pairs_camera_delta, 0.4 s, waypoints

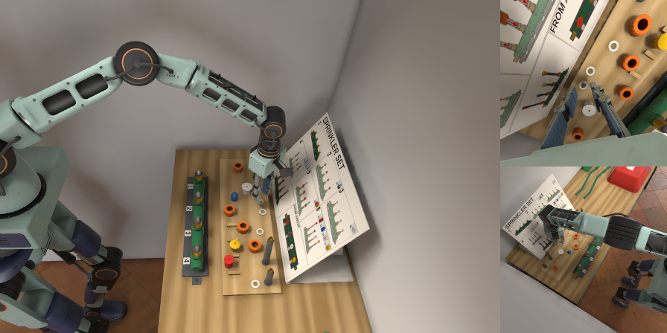R 36 82 1109, -8 69 72, -65 51 -57, 33. Base. Camera 912, 8 -69 -72

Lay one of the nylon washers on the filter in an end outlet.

position x=-2 y=+21 z=+22 | base forward=+0 left=+0 turn_left=+0.0
